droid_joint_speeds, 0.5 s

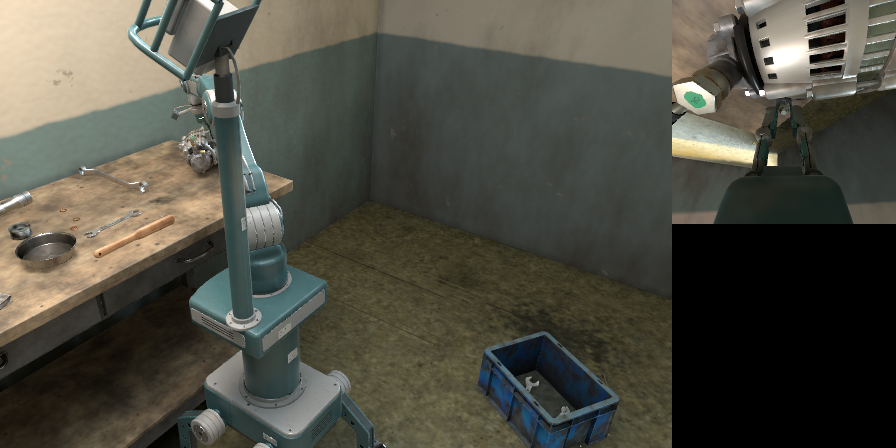R joints 29 42 57 -11 83 113, 550 -332 1035, -13 -14 -98, 64 -76 3, 14. Base. Camera -893 938 1748, 50 -71 -49, -81 -58 1

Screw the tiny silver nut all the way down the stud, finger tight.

[0.00, 0.02, -0.03, 0.00, 0.01, -1.32, 0.80, 0.000, 0.000, 0.000]
